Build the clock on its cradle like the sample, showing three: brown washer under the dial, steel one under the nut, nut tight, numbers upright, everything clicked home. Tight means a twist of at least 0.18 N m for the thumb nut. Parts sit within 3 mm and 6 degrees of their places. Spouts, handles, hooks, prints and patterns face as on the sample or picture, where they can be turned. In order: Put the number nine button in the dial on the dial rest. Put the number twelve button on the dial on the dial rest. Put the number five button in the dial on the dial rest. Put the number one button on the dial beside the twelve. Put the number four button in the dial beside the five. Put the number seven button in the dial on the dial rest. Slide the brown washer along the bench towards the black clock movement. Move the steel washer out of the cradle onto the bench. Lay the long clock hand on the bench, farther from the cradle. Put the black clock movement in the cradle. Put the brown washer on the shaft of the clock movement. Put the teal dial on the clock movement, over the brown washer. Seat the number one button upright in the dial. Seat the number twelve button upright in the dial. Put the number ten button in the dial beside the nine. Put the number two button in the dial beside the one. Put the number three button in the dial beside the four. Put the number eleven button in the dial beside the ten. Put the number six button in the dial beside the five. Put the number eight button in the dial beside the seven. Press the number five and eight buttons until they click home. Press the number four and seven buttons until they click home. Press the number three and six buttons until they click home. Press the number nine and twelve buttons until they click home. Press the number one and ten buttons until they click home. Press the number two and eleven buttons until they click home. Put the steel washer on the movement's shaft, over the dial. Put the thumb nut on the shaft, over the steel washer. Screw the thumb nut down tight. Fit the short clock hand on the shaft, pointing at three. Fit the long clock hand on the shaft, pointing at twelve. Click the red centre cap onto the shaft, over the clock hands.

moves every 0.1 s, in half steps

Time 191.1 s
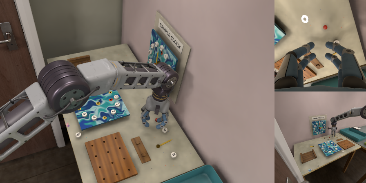C546 R539714411496600493599503485029t518477646i518522646m482522646r482478647e468622367

R557508479491572501500
R543514483494558500500
R528518490494540498500
R514516494496522499500
hold
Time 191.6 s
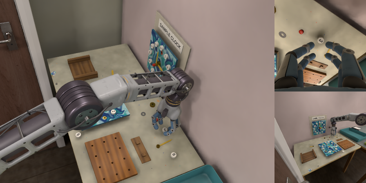C546 R550717406491599490579501439029t518477646i518522646m482522646r482478647e475637366

hold
hold
hold
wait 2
R502512501
R502524501
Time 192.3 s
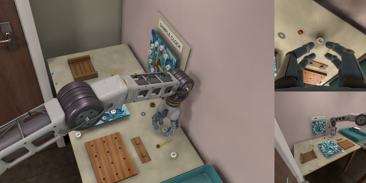C546 R550718406491599489578500438029t518477646i518522646m482522646r482478647e475638366

R502534501
R500530500t500501500i500499500m500499500r500502500
R500522500t500505500i500496500m500496500r500506500
hold
Rt500505500i500496500m500496500r500506499
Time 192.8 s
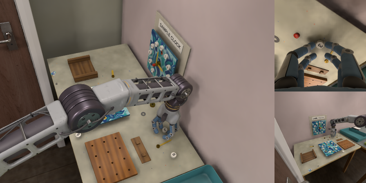C546 R550724406491599489578500438023t518481646i518520646m482519646r482482647e476641367

Rt500505500i500495500m500496500r500505499
R500500500t500505500m500496500r500505500
Rt500499500i500501500m500496500r500504500
Rm500496500r500504500
Ri500500499m500496500r500505500
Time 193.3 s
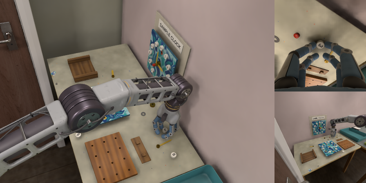C546 R550724406491599490578500438021t518482647i518519647m482514646r482489646e476641367

Rm500495500r500505500
Rm500495500r500505500
Rt500501500m500495500r500504500
Rm500495500r500503500
Rm500497500r500501500
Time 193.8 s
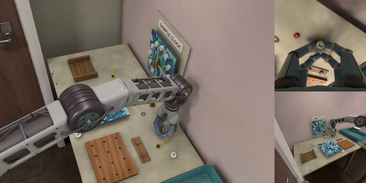C546 R550724406491599489578500438021t518482647i518519646m482508647r482494647e476641367

Rt500506498i500493498m500493497r500507497
Rt500510496i500487495m500487493r500514493
Rt500512495i500483494m500484491r500518491
hold
hold
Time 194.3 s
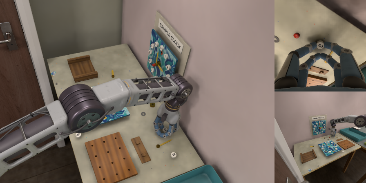C546 R550724406491599490578500438016t518484646i518517646m482506646r482496646e476641367

R498486499502492501500
R493474502502480501500
R467464506504460499500
R433470512504442499500
R410468513507426498500
